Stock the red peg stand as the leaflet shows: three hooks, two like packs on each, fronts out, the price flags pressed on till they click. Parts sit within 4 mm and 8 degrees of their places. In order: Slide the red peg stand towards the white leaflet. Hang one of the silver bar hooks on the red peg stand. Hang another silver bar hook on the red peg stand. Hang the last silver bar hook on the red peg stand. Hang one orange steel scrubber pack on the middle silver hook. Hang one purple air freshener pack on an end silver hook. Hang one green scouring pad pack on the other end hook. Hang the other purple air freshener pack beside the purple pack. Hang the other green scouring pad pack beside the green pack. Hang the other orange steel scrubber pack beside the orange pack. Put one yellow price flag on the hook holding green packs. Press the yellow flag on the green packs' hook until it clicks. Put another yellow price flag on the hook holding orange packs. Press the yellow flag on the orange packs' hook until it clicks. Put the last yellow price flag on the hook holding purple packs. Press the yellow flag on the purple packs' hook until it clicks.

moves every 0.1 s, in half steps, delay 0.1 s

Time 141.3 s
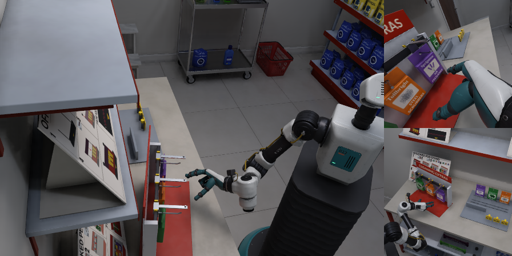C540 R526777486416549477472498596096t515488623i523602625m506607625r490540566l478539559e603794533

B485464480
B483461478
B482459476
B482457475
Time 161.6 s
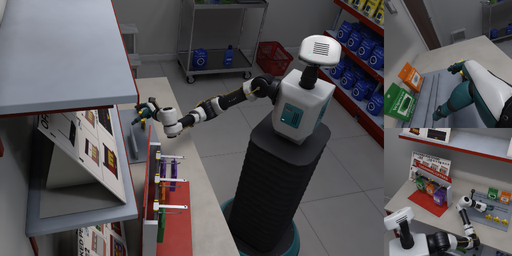C540 R457775590419559505505498600096t516488623i524606624m507606625r490541566l478539560e549776612

hold
hold
hold
hold
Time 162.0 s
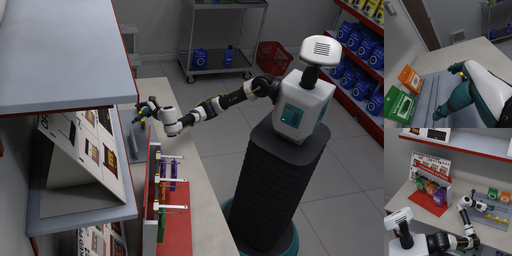C540 R458774590419558506505498600096t516488623i524606624m507606625r490541566l478539560e549776612

hold
hold
hold
R480498493500494500500
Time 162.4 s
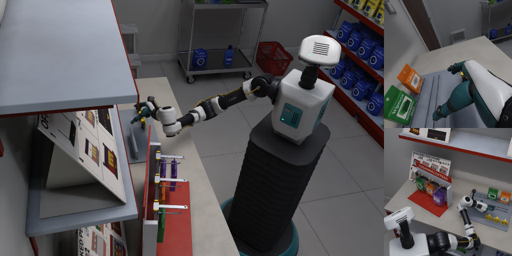C540 R457774590419558506506498600096t516488623i524606624m507606625r490541566l478539560e549776612

R451504488500490500500
R421508483498484500500
R408510478498480500500
R401510476498476500500
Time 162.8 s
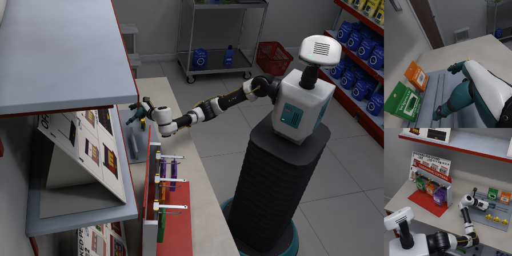C540 R451775589419559502501498600096t516488623i524606624m507606625r490541566l478539560e547775608

R405510477498476500500
R416506480498478500500
R434504484498482500500
R453502487500488500500
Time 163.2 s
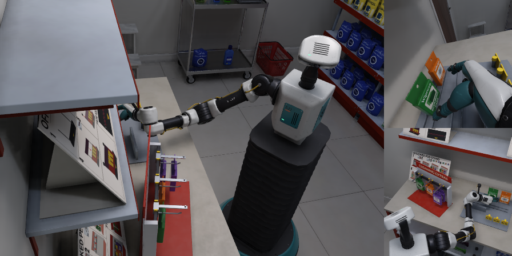C540 R429778583420559488485499599096t516488623i524606624m507606625r490541566l478539560e542771598

R469500493500492500500
R487498497
hold
hold
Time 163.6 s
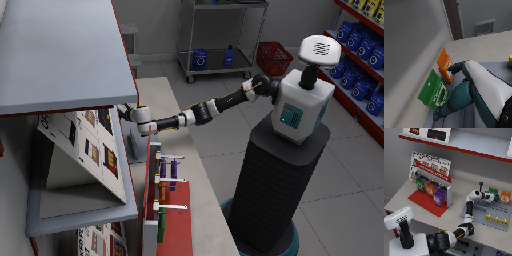C540 R422779581421559483478500598096t516488623i524606624m507606625r490541566l478539560e539768593

R485502498499498502500
R470510495
R463516491
R466518490
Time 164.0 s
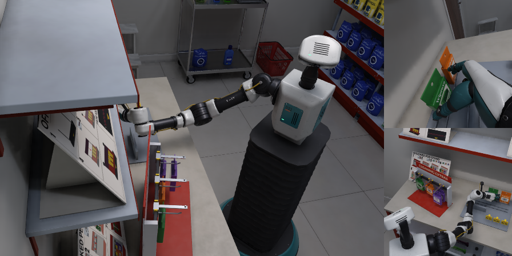C540 R418781580421558482477500597096t516488623i524606624m507606625r490541566l478539560e538766590

R473512492
R482508494
R491502496
hold
